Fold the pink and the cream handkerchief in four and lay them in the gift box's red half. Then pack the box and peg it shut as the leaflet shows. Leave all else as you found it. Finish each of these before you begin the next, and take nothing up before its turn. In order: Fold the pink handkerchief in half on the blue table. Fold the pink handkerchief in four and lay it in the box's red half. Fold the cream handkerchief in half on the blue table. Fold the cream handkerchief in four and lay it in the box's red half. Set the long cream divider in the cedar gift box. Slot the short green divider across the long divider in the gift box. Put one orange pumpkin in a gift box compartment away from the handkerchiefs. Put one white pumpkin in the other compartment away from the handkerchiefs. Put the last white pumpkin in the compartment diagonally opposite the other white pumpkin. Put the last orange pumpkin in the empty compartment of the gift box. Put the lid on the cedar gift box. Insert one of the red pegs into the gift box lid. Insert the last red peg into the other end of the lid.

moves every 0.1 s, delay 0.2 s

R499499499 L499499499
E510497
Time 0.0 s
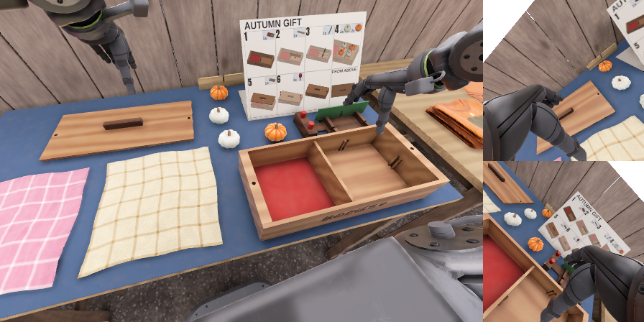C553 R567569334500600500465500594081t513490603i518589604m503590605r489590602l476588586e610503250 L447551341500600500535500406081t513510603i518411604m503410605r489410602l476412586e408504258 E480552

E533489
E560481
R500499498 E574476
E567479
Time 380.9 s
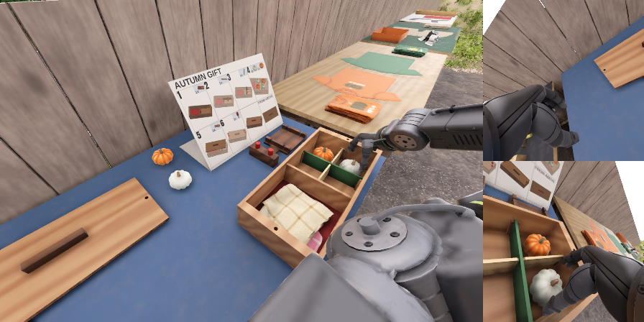C543 R589599364500600503502497600073t513497605i520582606m505583606r491534551l482533547e603517277 L374573201500600500589500455045t513489605i517433605m503432605r489432602l476430592e432549127 E460543

Rr500500502l501500501
hold
Rl500500501
R499498500
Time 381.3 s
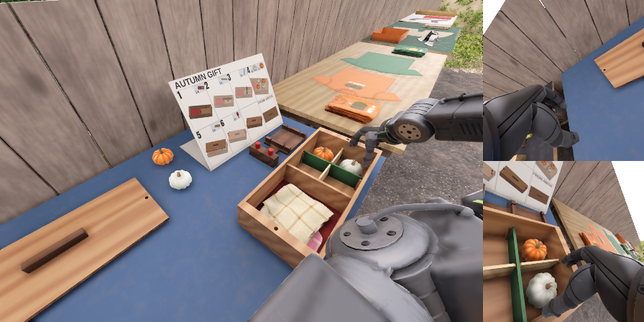C543 R589597364500600503502497600075t513495604i520583606m505583606r491534555l482534549e603516277 L374573201500600500589500455045t513489605i517433605m503432605r489432602l476430592e432549127 E460543

R498496500
R493493500l501500501
R488490500
R480488500
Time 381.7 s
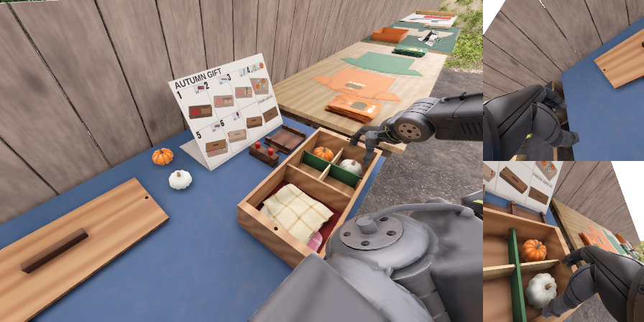C543 R588596364500600503502497600075t513495604i520583606m505583606r491534555l482533549e602515276 L374573201500600500589500455045t513489605i517433605m503432605r489432602l476430592e432549127 E460543

R473488501t500499500i500501499l500499500
R466489501501499500500m500501499
R460490501i500501500
R455491502500497500500i500501500
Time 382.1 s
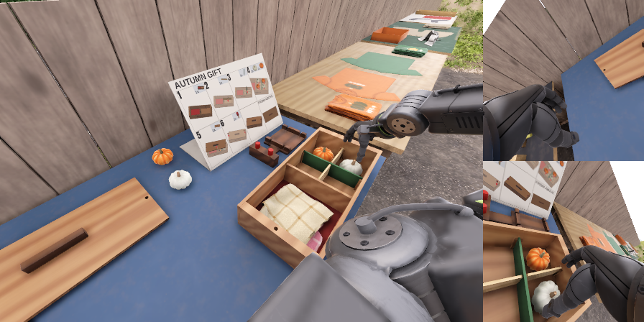C543 R578591364500600504502496600077t513494604i520584605m505584605r491534555l482533550e602514277 L374573201500600500589500455045t513489605i517433605m503432605r489432602l476430592e432549127 E460543

R450493502500496500500
R447495502500495500500t500499500i500501500m500501500
R445497502500495500500t500499500i500501500m500500501
R444499502500495500500t500499500i500501500m500502501e500515532
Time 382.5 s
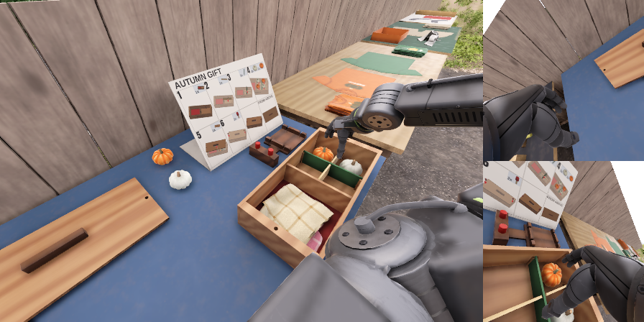C543 R560589365501600504497496600079t513494604i520585605m505585605r491534555l482532550e601515283 L374573201500600500589500455045t513489605i517433605m503432605r489432602l476430592e432549127 E460543

R444500501500495500500m501500500e499520536
R444500501500495501500t500499500i500501500m500502500e496523539
R444500500500495501500m500501500
R443500499500495501500i500501500m500502500
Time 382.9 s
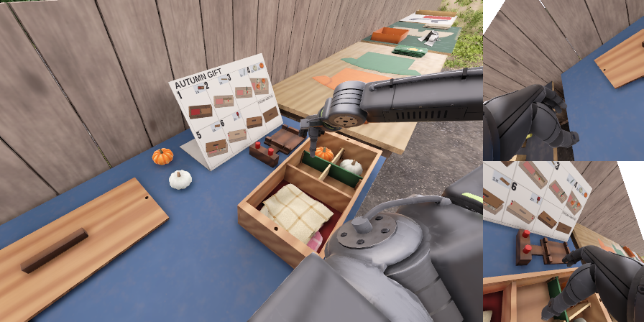C543 R543588365501600504492496600080t512493604i520586605m505585605r491534555l482532550e601521295 L374573201500600500589500455045t513489605i517433605m503432605r489432602l476430592e432549127 E460543

R444500498500495501500
R452500498500495501500t500499500i500501500
R464500498e487533532
R475500498501497500500e488524523
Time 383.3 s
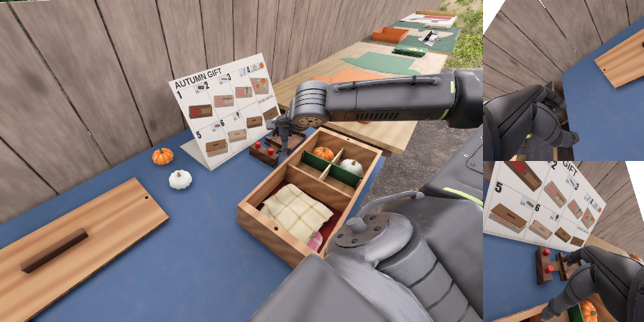C543 R524588365500600503486497599081t512492604i520587605m505587605r491534555l482532550e597533311 L374573201500600500589500455045t513489605i517433605m503432605r489432602l476430592e432549127 E460543

R480500497e489523519
R480500497500497500500e490528518
R480500498t500499500m500501500
R480500499
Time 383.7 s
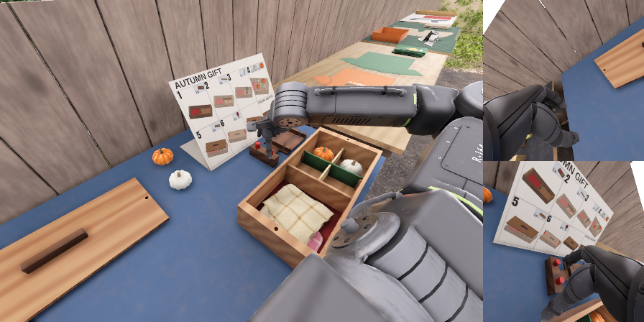C543 R515588364500600504483496599081t512491604i520587605m505587605r491534555l482532550e593543319 L374573200500600500589500455045t513489605i517433605m503432605r489432602l476430592e432549127 E460543

R474500498500499501500
R467500496501497500500i500501500m500501500
R457500493501496499500
R447501492501495498500t500501500i500499500m500499500 Le492531502
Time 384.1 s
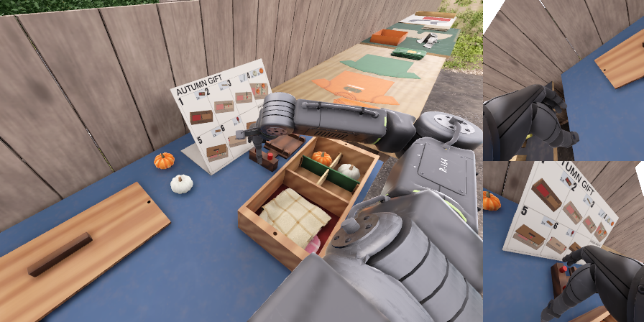C543 R509595362498600503482496598081t512491604i520587605m505588605r491534555l482532550e589557322 L375580200500600500589500454045t513489605i517433605m503432605r489432602l476430592e433548125 E460543

R440502491501495498500t500499500i500501500m500501500
R437498490501495498500e442469533
R440497490501495498500
R446500490501495499500e449485517 Le500499500
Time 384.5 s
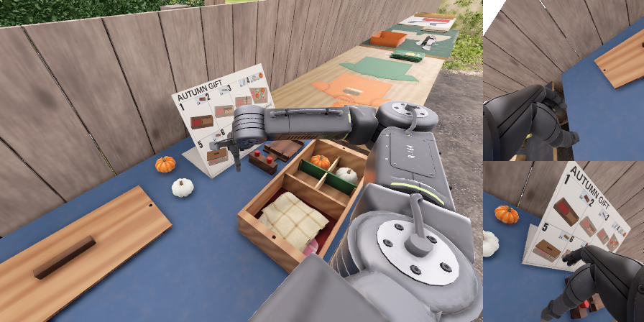C543 R491600361499600503475497597081t512490603i520588605m505589605r491534555l482532550e574553336 L376584201500600500589500455045t513489605i517433605m503432605r489432602l476430592e434560127 E460543

R447502489500495500500
R448504489500495501500
R450507489
R454512490
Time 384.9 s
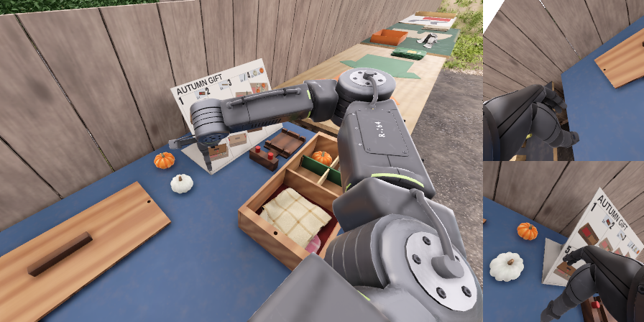C543 R469597356500600503470497595081t512490603i520589604m505589605r491534555l482532550e554545340 L375580200500600500589500454045t513489605i517433605m503432605r489432602l476430592e431556126 E460543

R463518492
R473524494
R483526497
R491525498
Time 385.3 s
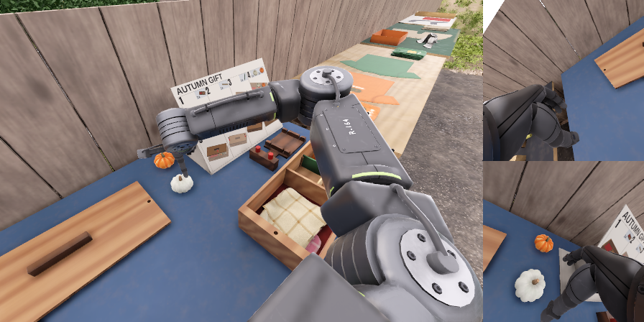C543 R456603353500600503469497595081t512490603i520589604m505589605r491534555l482532550e539546342 L375580200500600500589500454045t513489605i517433605m503432605r489432602l476430592e432555125 E460543

R496520499
R499514499
R500508500
hold
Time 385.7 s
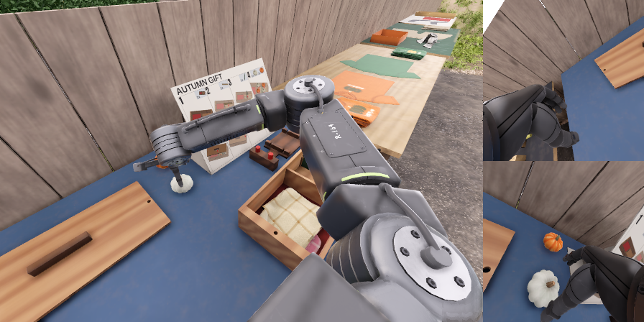C543 R454610353499600503469496595081t512490603i520589604m505589605r491534555l482532550e535550342 L375580200500600500589500454045t513489605i517433605m503432605r489432602l476430592e432555125 E460543

hold
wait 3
R502499499
R503499499
hold
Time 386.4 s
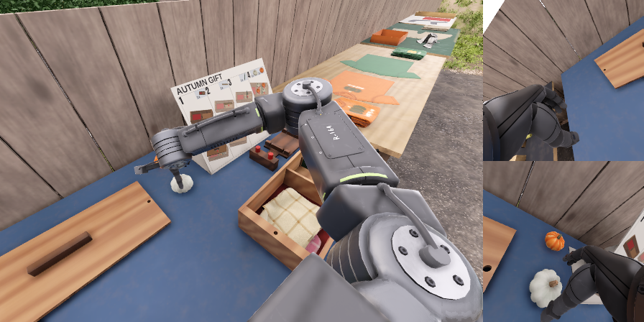C543 R454611353499600504469496595081t512490603i520589604m505589605r491534555l482532550e535551342 L375580200500600500589500454045t513489605i517433605m503432605r489432602l476430592e432555125 E460543

hold
hold
R501501500
R501504499e498497500
R501507499e496495499
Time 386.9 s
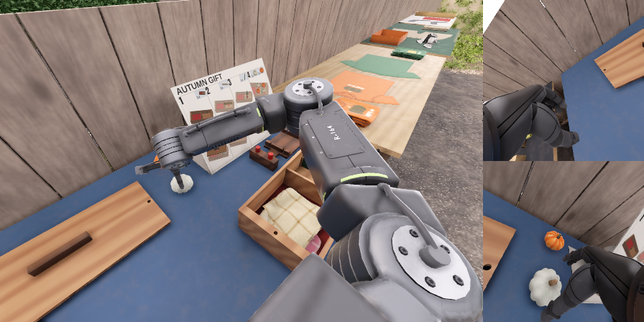C543 R454611353499600504469496595081t512490603i520589604m505589605r491534555l482532550e535551342 L375580200500600500589500454045t513489605i517433605m503432605r489432602l476430592e431555125 E460543

R501509498e494495499 Le499500499
R501512498e493497499
R501513498e495499500
R501515499e494499500
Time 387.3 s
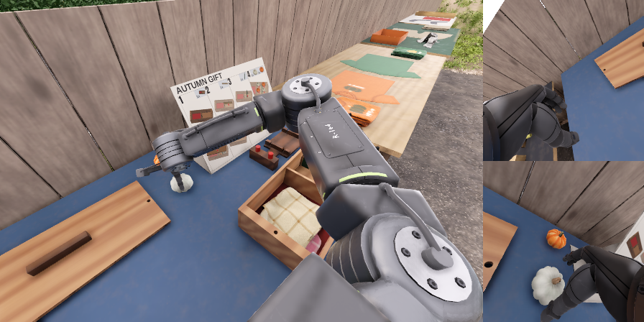C543 R454614352499600504469496595081t512490603i520589604m505589605r491534555l482532550e534549342 L376580198500600500589500455045t513489605i517433605m503432605r489432602l476430592e433555124 E460543

R501514499e494500500 Le499501500
R501512499e495501499
R501510500 Le498503501
R501507500
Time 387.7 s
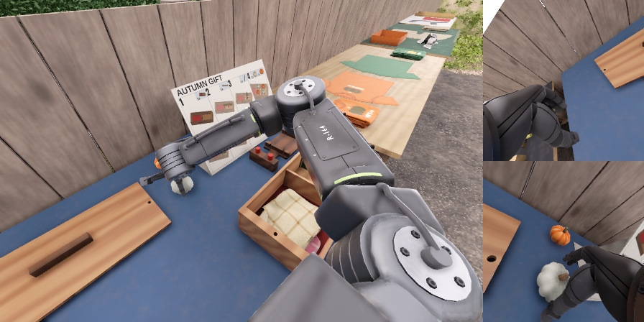C543 R454621352499600504469496595081t512490603i520589604m505589605r491534555l482532550e532550342 L375581200500600500589500454045t513489605i517433605m503432605r489432602l476430592e431557125 E460543

R501503500
hold
R501501500
hold
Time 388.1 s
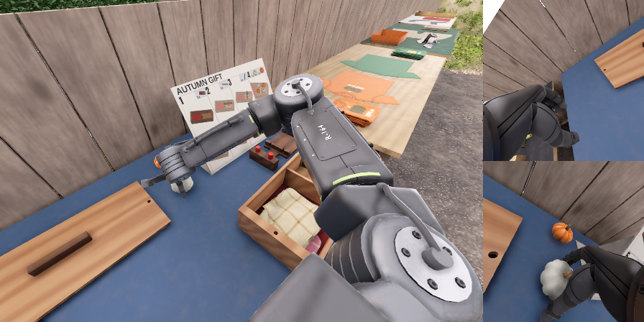C543 R454621352499600503469496595081t512490603i520589604m505589605r491534555l482532550e532549342 L375580200500600500589500454045t513489605i517433605m503432605r489432602l476430592e432555125 E460543

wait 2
Rt500503501i500498501m500497500
hold
Rt500505501i500496501m500498500
Ri500496501m500496500
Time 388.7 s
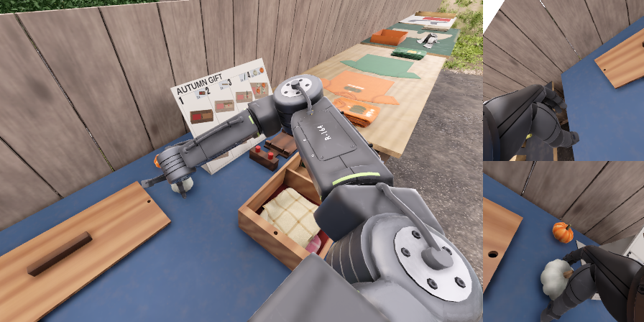C543 R454621352499600504469496595081t512491604i520588605m505588605r491534555l482532550e531550342 L375580200500600500589500454045t513489605i517433605m503432605r489432602l476430592e432555125 E460543

Rt500504501i500499500m500497500
Rt500509502i500498500m500495500r500500498l501501499
Rt500509502m500496500l501500498
Rt500512502i500498500m500495500r500500498l501500498
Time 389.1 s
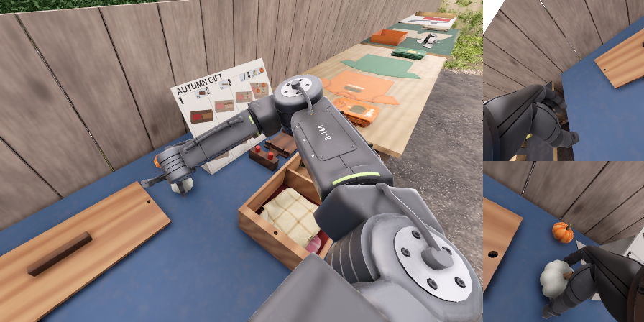C543 R454621352499600504469496595074t512496605i520581607m505584605r491534555l482532550e531550342 L375580200500600500589500454045t513489605i517433605m503432605r489432602l476430592e432555125 E460543

Rt501510501i500498500m500496500r500500498l501500498
Rr500500498l501500498
Rt501510500i500496500m500497500r500500498
Ri500495500m500497500r500500498l500500498
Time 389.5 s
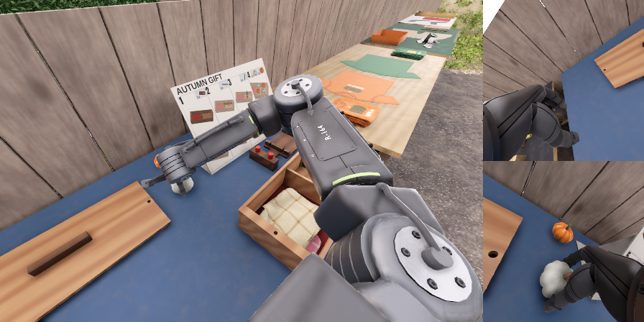C543 R454621352499600504469496595064t512502606i520580607m505578605r491534552l483533547e531550342 L375580200500600500589500454045t513489605i517433605m503432605r489432602l476430592e431555126 E460543

Ri500495500r500500498l500500498
Rt500509500i499495499m500497500r500500498
Rt501511500r500501498l500501498
Rr500501498
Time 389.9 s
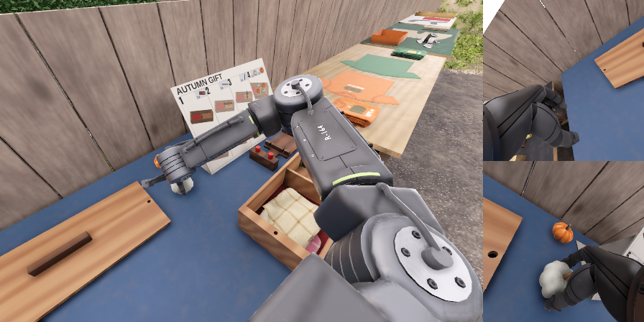C543 R454621352499600504469496595061t512503606i520578607m505577605r492534550l482533545e531550342 L375580200500600500589500454045t513489605i517433605m503432605r489432602l476430592e431555125 E460543

Ri500495500m500495500
Rt500511499i500493500r500501499l500501499
hold
hold
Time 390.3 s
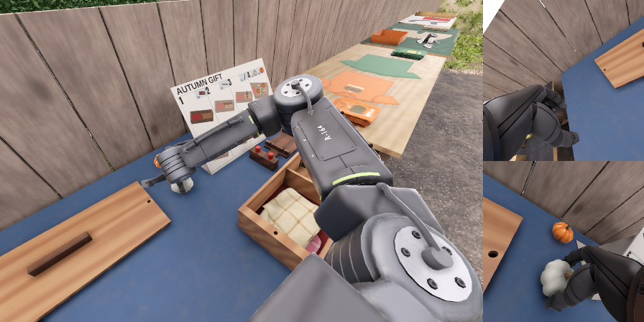C543 R454621352499600504469496595062t513504605i520578606m505577605r492535548l482534543e531550342 L375580200500600500589500454045t513489605i517433605m503432605r489432602l476430592e432555125 E460543

Rt500514499i499491500m500493499r500501499
hold
hold
hold
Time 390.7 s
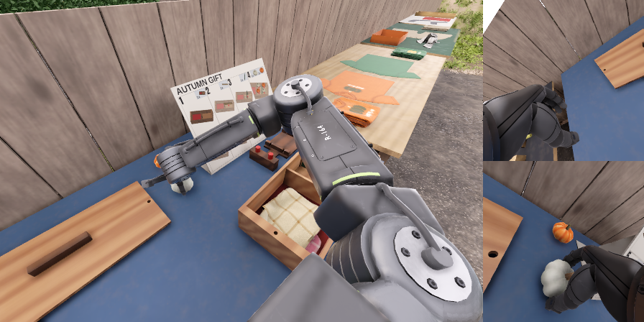C543 R454621352499600504469496595061t512503605i520577606m505576605r492536547l482535543e531550342 L375580200500600500589500454045t513489605i517433605m503432605r489432602l476430592e432555125 E460543

R501496500
R501493499
R501487499
R501482500e503486499
R502474500e503480498
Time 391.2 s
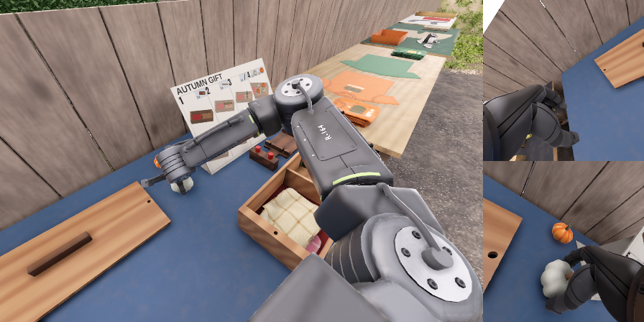C543 R454620352499600504469496595061t512503604i520577606m505576605r492536547l482535543e532549342 L375580200500600500589500454045t513489605i517433605m503432605r489432602l476430592e432555125 E460543

R503468500e504474497
R504463500e505468495
R506459502e509468493
R512458504t501516500e516472493
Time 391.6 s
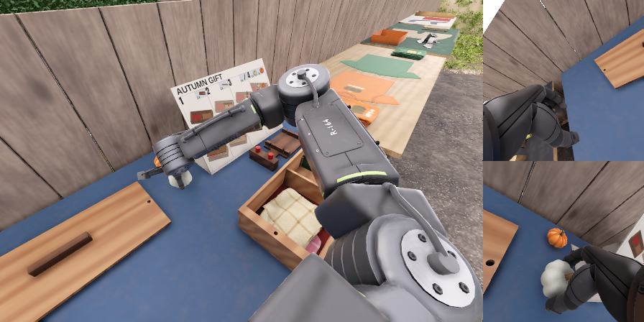C543 R455611352499600504469496595061t512503604i520577606m505576605r492536547l482535543e533541341 L375580200500600500589500454045t513489605i517433605m503432605r489432602l476430592e432555125 E460543

R519459507
R531467511
R540477515
R546487517
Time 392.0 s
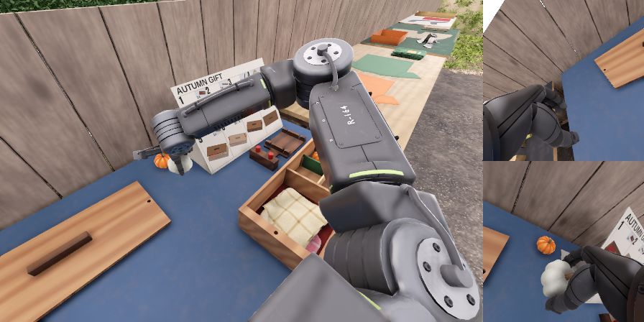C543 R459597353499600504469496595061t512503605i520577606m505576605r492536547l482535543e542533338 L376580198500600500589500455045t513489605i517433605m503432605r489432602l476430592e433556124 E460543

R548493518
R549497518e550511490
R549498517
R550499514
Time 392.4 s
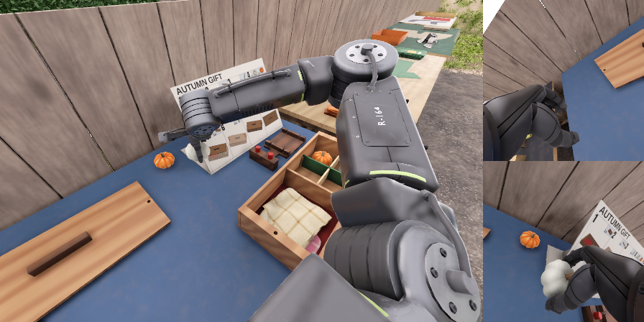C543 R474592360499600504469496595061t512503605i520577605m505576605r492536547l482535543e560536336 L375580200500600500589500454045t513489605i517433605m503432605r489432602l476430592e431555125 E460543

R550499511
R551499509
R552500506
R552499503500501499500
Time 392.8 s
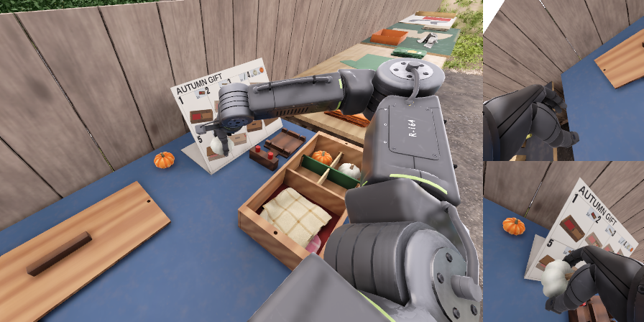C543 R494593365499600504468496595061t512503605i520577605m505576605r492536547l482535543e578544330 L376580198500600500589500455045t513489605i517433605m503432605r489432602l476430592e433556124 E460543

R552500499500503499500
R551499496500506500500
R551499494500508500500
R551500493500510500500e528525466
